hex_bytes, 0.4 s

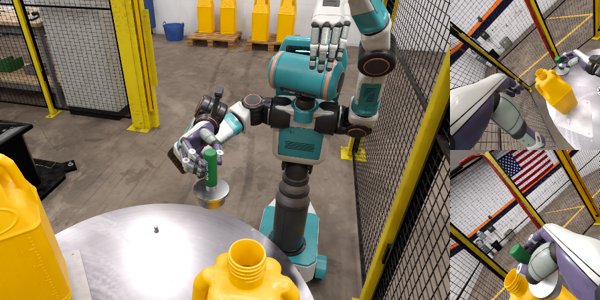R -35 413 584, 49 17 -85, -86 -4 -51, 21, tips 15 30 121, 20 66 122, 4 67 123, -12 66 119, -28 64 108. L 203 236 735, 0 100 0, 27 0 96, 93, tips 15 10 122, 21 -103 119, 4 -105 123, -13 -106 119, -28 -101 98. Camera 1249, 0 55 84, 100 1 0

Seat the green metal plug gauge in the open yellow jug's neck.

ACC867B777ED804805EDC800800800800800800800800800800800800800800800803802800800800801000800800800800800800800800800800800800800800800
